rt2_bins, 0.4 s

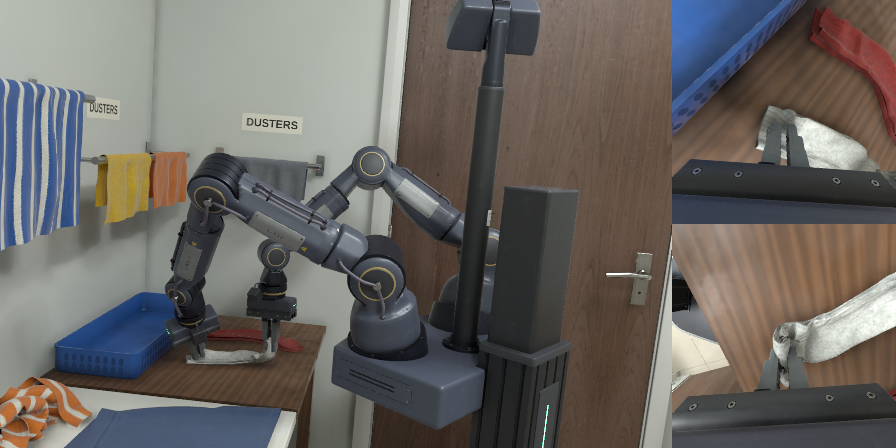R 404 152 48, -3 -2 -100, 90 44 -4, 8. L 519 280 21, 31 -40 -86, -29 -90 32, 6. Base. Camera -678 1130 552, 67 -73 -13, -73 -68 8

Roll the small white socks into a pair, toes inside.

0 136 132 132 113 158 140 241 125 125 128 123 119 128 236 128 128 128
